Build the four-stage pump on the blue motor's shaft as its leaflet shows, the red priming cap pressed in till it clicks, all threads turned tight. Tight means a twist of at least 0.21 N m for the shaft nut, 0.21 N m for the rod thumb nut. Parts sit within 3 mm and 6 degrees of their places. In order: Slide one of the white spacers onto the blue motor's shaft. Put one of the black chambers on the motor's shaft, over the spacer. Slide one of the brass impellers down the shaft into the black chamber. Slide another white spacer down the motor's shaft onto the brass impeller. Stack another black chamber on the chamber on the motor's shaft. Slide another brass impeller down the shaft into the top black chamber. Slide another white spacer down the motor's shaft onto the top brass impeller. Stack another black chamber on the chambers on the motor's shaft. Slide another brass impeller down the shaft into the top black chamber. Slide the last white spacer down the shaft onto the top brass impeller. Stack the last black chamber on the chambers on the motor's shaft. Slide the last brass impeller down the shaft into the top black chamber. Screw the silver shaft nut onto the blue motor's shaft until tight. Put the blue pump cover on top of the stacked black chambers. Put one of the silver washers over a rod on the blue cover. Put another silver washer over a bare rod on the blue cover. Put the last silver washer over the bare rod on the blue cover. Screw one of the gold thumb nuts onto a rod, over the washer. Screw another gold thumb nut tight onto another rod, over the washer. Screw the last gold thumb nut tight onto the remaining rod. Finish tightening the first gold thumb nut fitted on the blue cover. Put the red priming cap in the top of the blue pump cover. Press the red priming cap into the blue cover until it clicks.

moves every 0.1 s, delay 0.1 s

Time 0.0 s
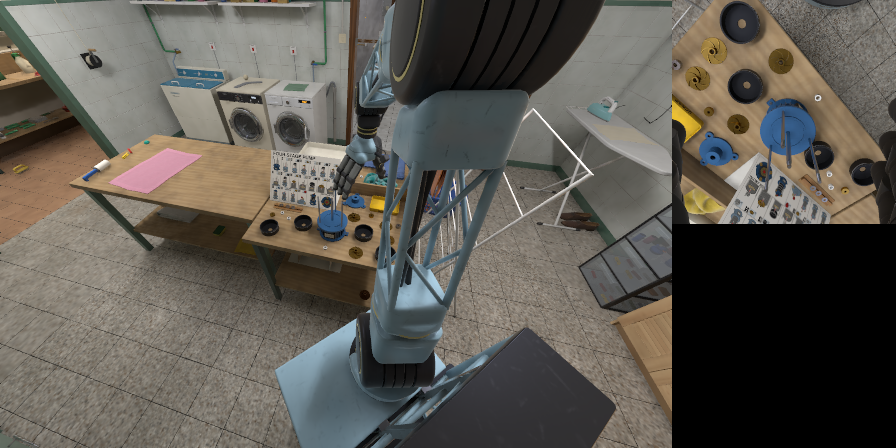C547 R524622418500600501414500448152t500408676i530590678m500590678r470590678e529506312

hold
B504500503
B513500512
B526501526
R497501502 B539501539
B550502549
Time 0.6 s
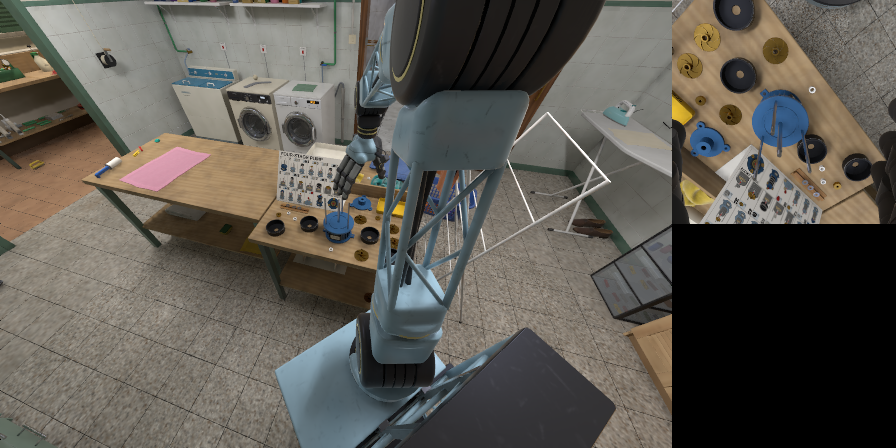C547 R524622418499600501415500448152t500408676i530590678m500590678r470590678e528506312

B559503557
B565504565
R498500500 B569504567
B569504568
B567504565
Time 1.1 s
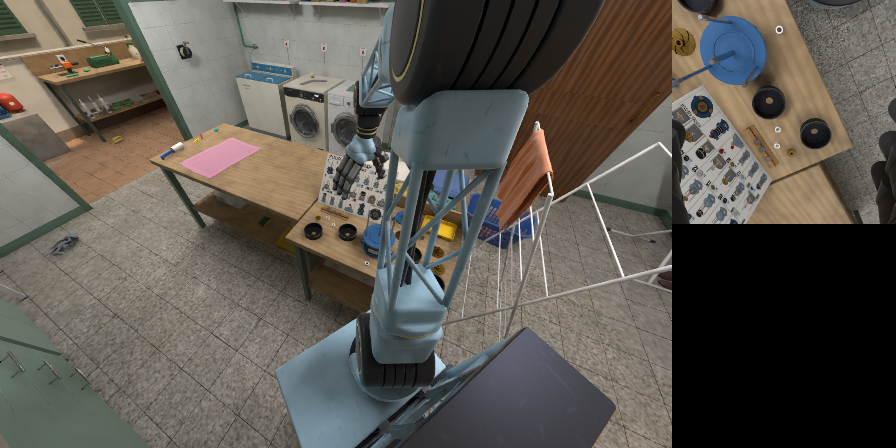C547 R523622418500600501414500448152t500408676i530590678m500590678r470590678e531506309

B562504561
B555503552
B544502542
B531501529
R502499498 B517501517
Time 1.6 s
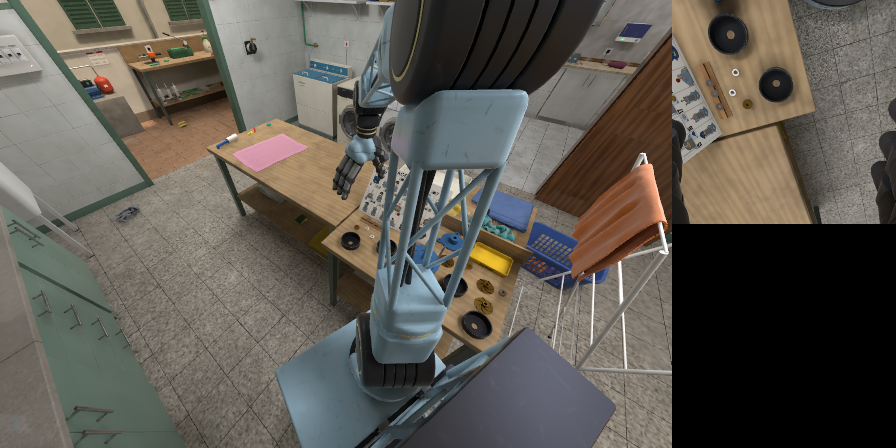C547 R524622417500600500414500448152t500408676i530590678m500590678r470590678e529506311

R503499498 B506501504
B501501494
B500501485
B500501477
R501500501 B499501468
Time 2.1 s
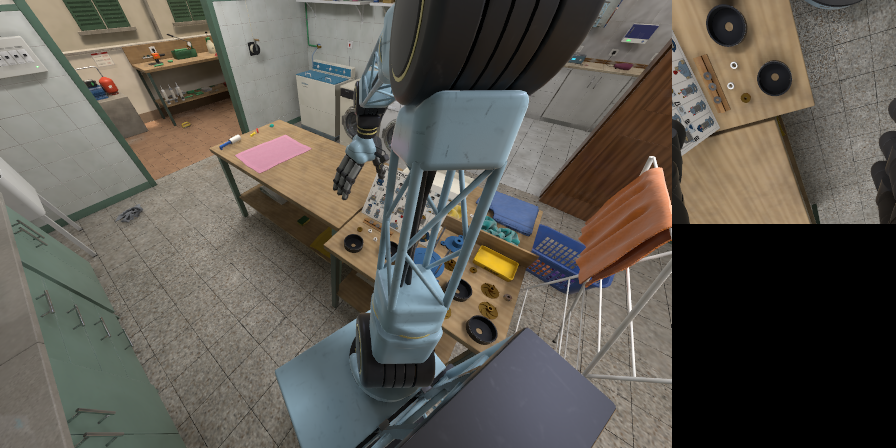C547 R524622417500600501414500448152t500408676i530590678m500590678r470590678e529506311

B499501460
B500501452
B500501446
B500501439
R501500500 B500500433
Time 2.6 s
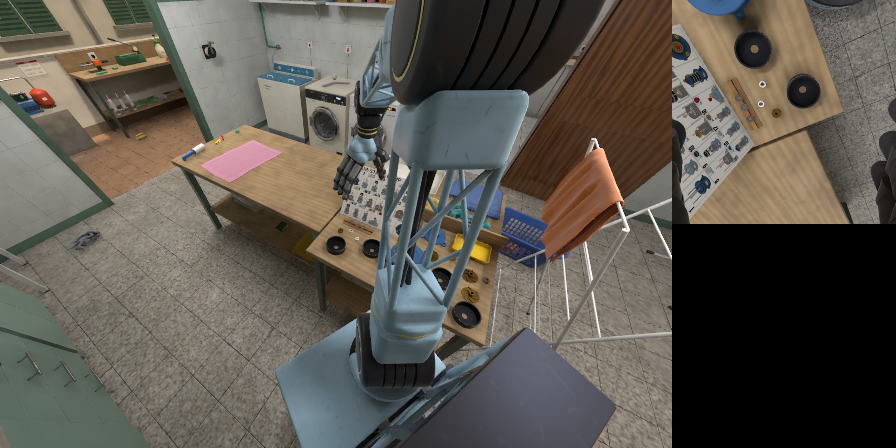C547 R524622418500600501414500448152t500408676i530590678m500590678r470590678e528506311

B500501428
B500501423
R501500499 B500501420
B501501417
B501501416
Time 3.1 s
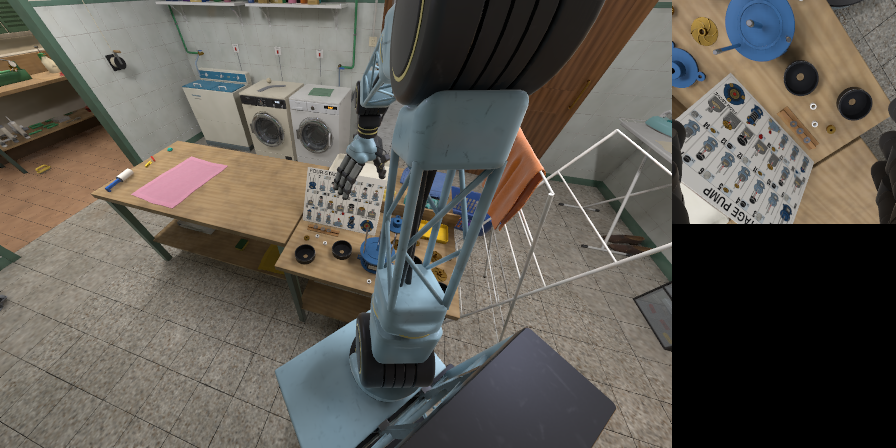C547 R524622418500600501414500448152t500408676i530590678m500590678r470590678e528506311

B501501414
B500501414
B500501415
B501501417
B501501420
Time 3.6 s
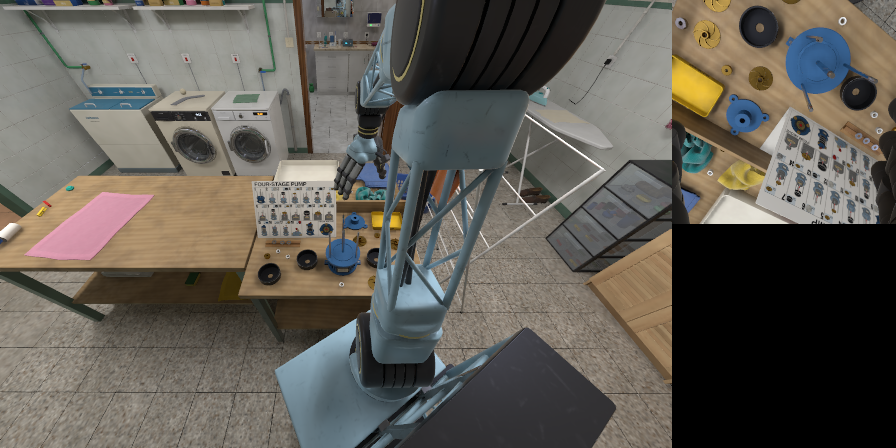C547 R524622418500600501414500448152t500408676i530590678m500590678r470590678e528506311

B501501422
B501501427
B501501432
B501501438
B501501444
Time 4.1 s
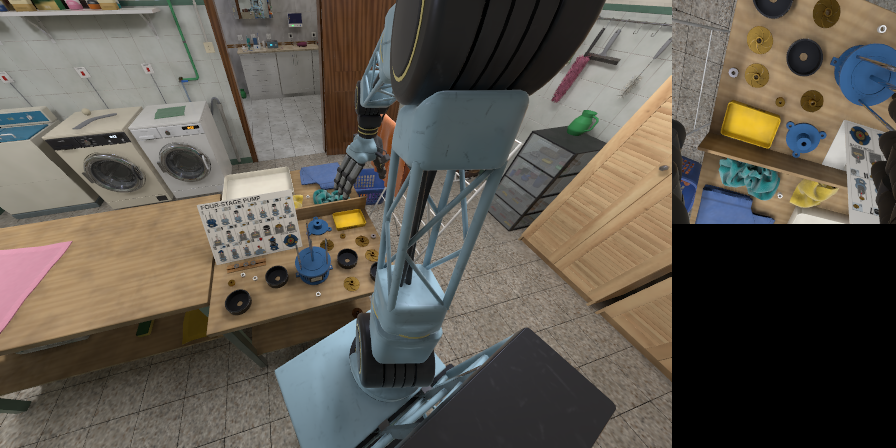C547 R525622418500600501414500448152t500408676i530590678m500590678r470590678e528506311

B501501451
R499500500 B500501457
R499500500 B500501465
R499500500 B501501474
B501501484
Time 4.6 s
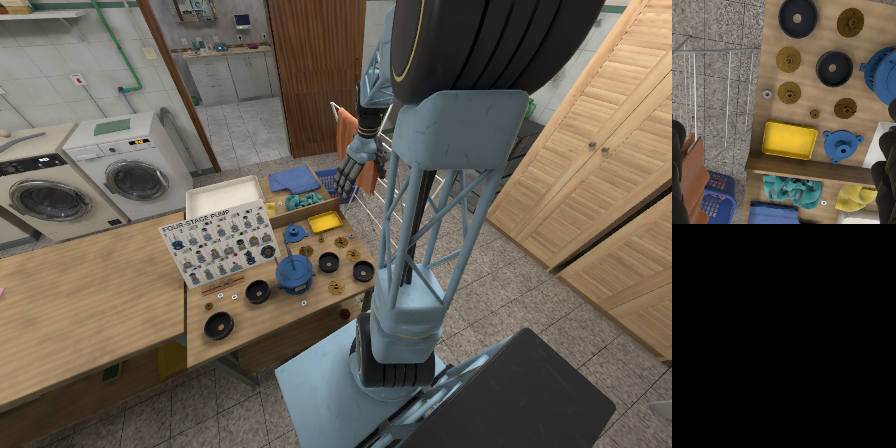C547 R524622418500600501414500448152t500408676i530590678m500590678r470590678e528506312

R498500500 B501501491
hold
hold
hold
B500500500
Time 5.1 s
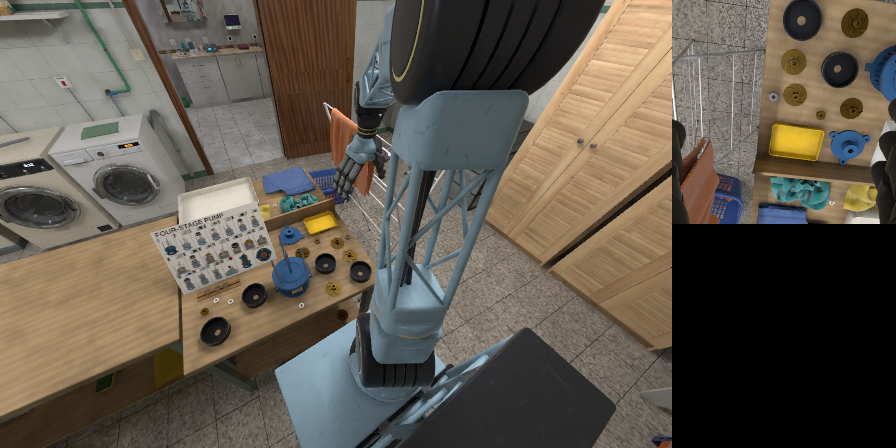C547 R524622418500600501414500448152t500408676i530590678m500590678r470590678e529506311

R500499500
R500499500e500505497
Re500510495
Re500514494
Re500514494
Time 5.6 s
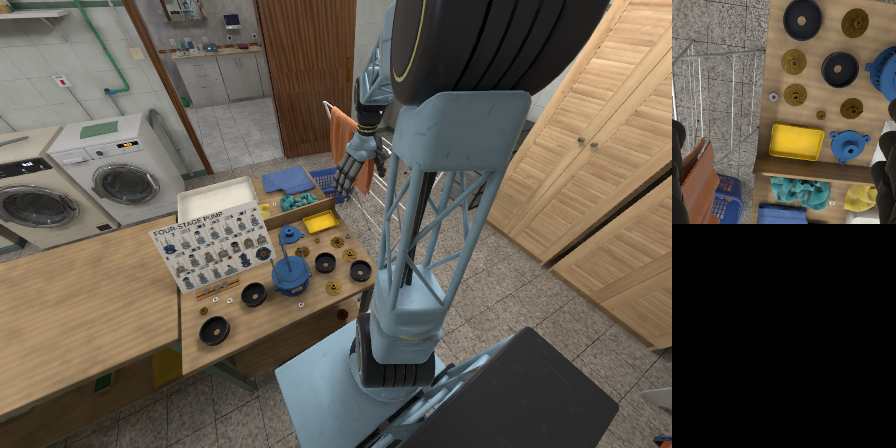C547 R524619418500600501414500448152t500408676i530590678m500590678r470590678e529505311

R500499500e500516494
Re500519493
Re500521493
Re500522493
Re500522494
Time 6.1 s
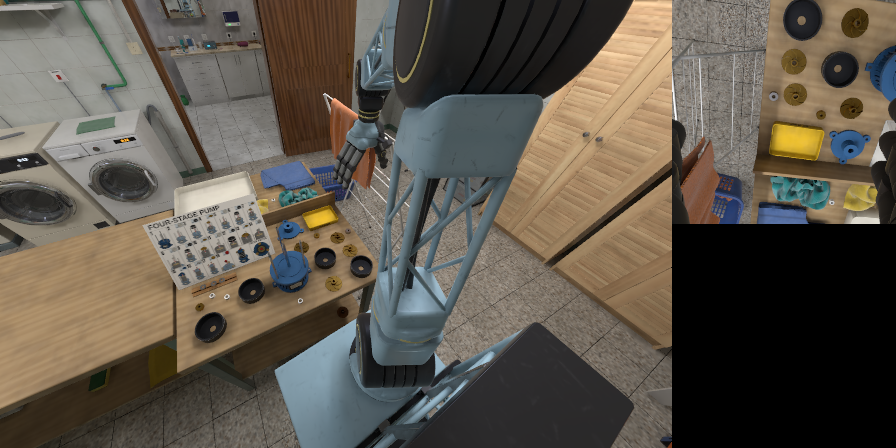C547 R524609418500600501414500448152t500408676i530590678m500590678r470590678e529504307

Re500521495
R500500500e500520496
Re500518496
R500501500e500516497
Re500512498
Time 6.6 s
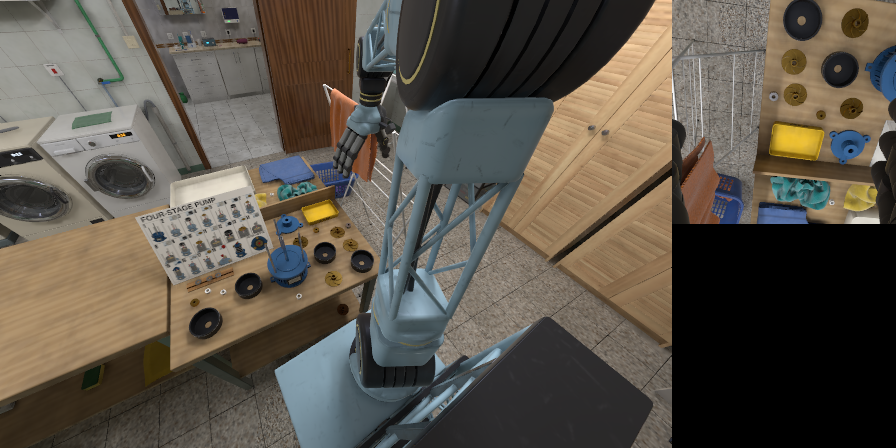C547 R524599418500600501415500448152t500408676i530590678m500590678r470590678e529503304

R500501500e500509499
Re500506500
hold
hold
hold
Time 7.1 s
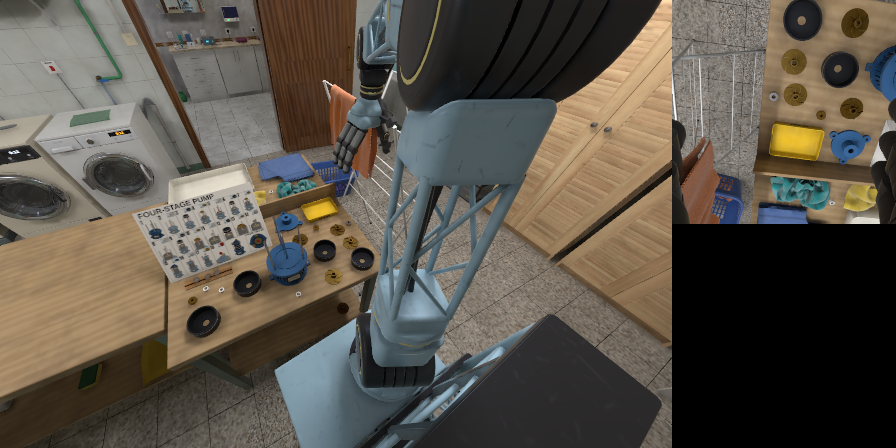C547 R524596418500600501415500448152t500408676i530590678m500590678r470590678e529504304

hold
Ri500501500r500501500
Ri500508497r500508497
Ri500517491r500517491
Ri500528483r500528483
Ri500524485r500524485
Ri500518487r500518487
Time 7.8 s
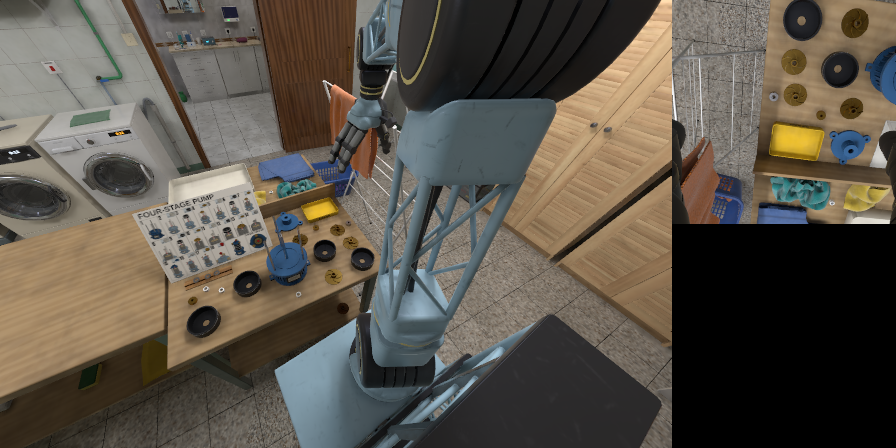C547 R524596418500600501414500448152t500407676i530612667m500590678r470612667e529504304

Ri500509493r500509493
hold
hold
R495500495t500503500m500498500
R489501488t500506500m500494500
R480509477t500509500m500491500
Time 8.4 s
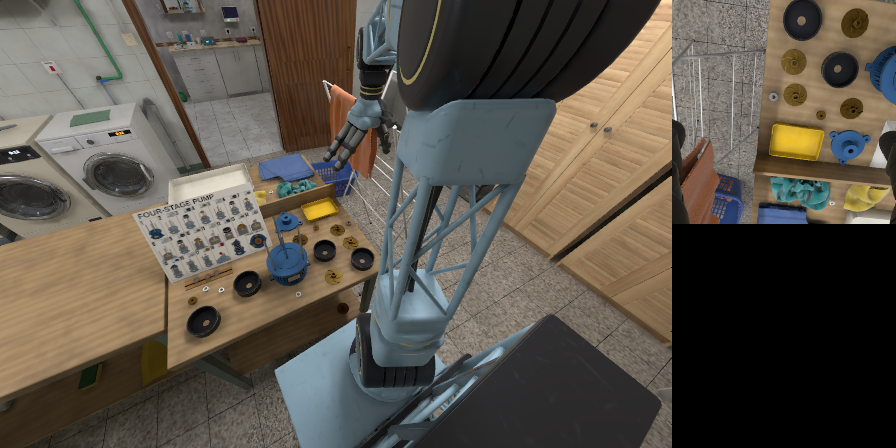C547 R523596417500600501414500448152t500408676i530623658m500590678r470623658e529504303

R473520469499500500500t500510500m500490500
R469529465t500510499m500490499
R468532464499499499500t500509499m500490499
R468534463t500507500m500490500
R469535464499500500500t500506500m500490500
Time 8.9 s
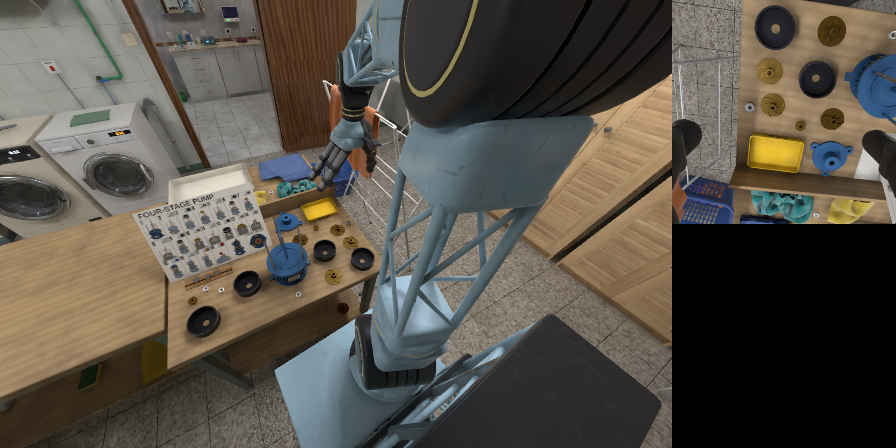C547 R511606403501600500415500448129t500422676i530623658m500574678r470623658e528503293

R469536465499500500500t500506500m500489500
R470537466t500507500m500488500
R470537466499499500500t500508500m500488500
R470538466t500508500m500488500
R471539467498500500500t500509499m500488499
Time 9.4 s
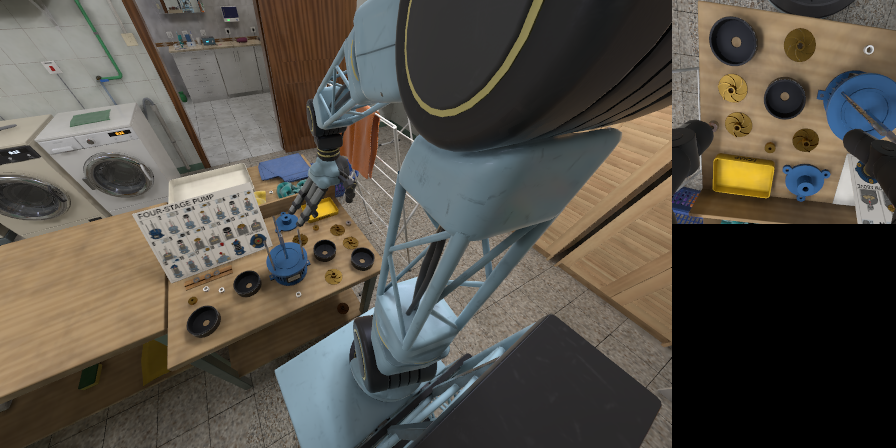C547 R495624385502600499415501448103t500431676i530623658m500558678r470623658e527503288

R471540467t500509500m500488494
R472540468t500509500m500488489
R473541469499499501500t500509500m500489485
R473542469t500510500m500490488
R473543470499499500500t500509498m500491492
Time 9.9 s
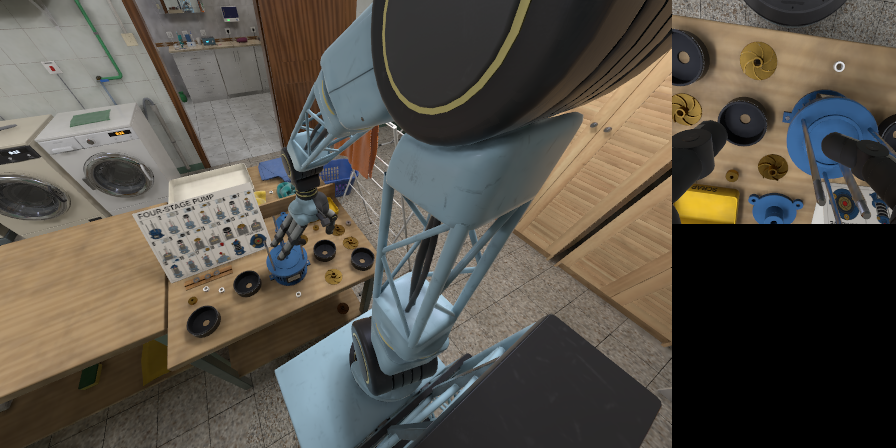C547 R481645369503600497415501447072t500443676i530623658m500538667r470623658e524503293

R475544471t500510494m500490497
R476545473t500511489m500494499
R477547475499499501500t500511485m500495500
R480549477t500511487
R485553484499500500500t500510491
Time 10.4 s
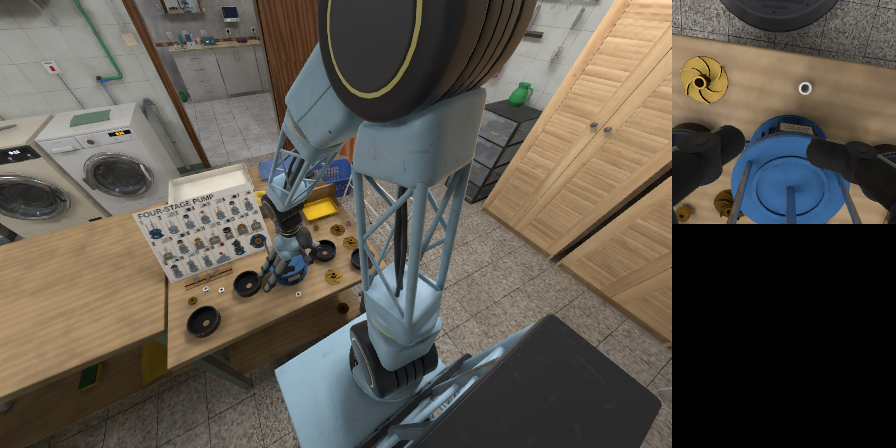C547 R468667354503600496415501447044t500459666i530623658m500526660r470623658e515506308

R491555490t500508497
R496553496t500506500
R499546499t500498503
R501534500t500501499i500499500m500493497r500499500
R501522501t500502500i500501499m500499500r500501499
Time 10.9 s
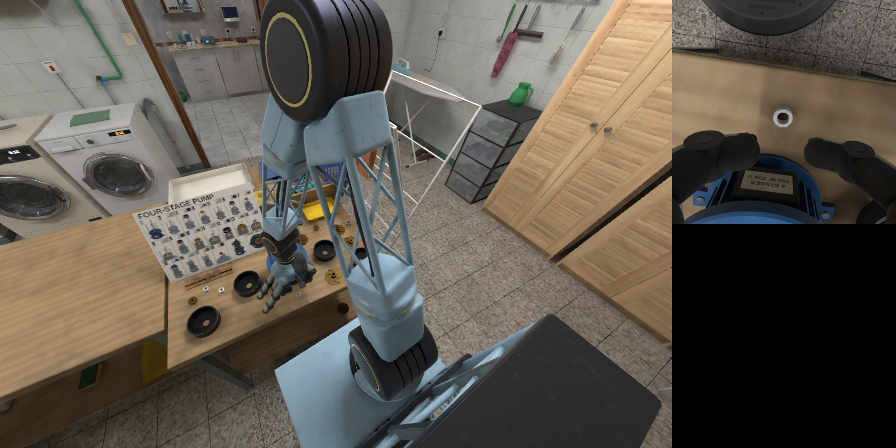C547 R463693349504600494415500447032t500470658i530623658m500525660r470623658e497517331

R501510500t500503498m500498499
Rt500503500i500503497m500503501r500503497
R500500500i500505496r500505496
Rm500502501
hold
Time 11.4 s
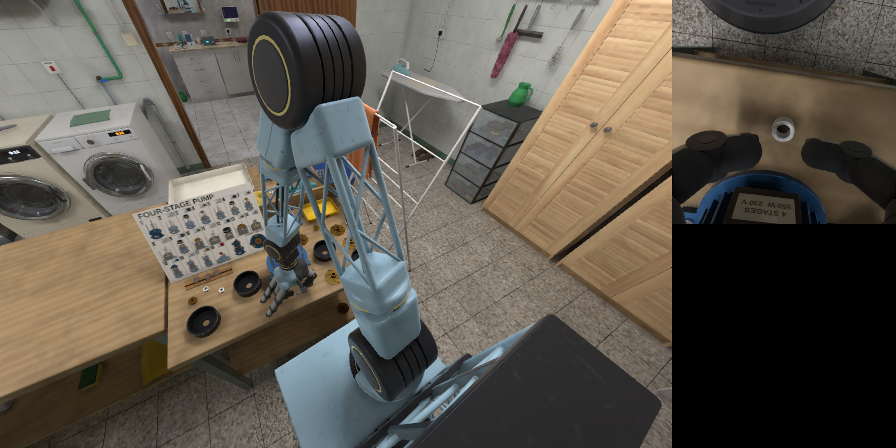C547 R464699349503600495415500447028t500472658i530621660m500523659r470621660e492520335

R500503499t500501500i500501499r500501499
R500509497
R499514497t500504500m500497500
R499515498t500505500m500495500
R500511500t500505500
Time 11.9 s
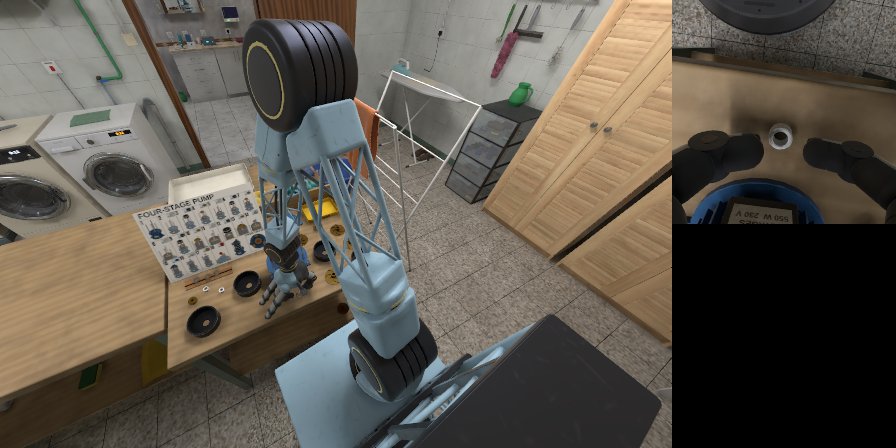C547 R463703348503600495415500447026t500474658i530625657m500523660r470625657e488523338

Rt500504500m500495500
R500500500t500503500m500495500
R501498500t500503500m500495500
R500498500t500503500m500495500
Rt500504500m500495500
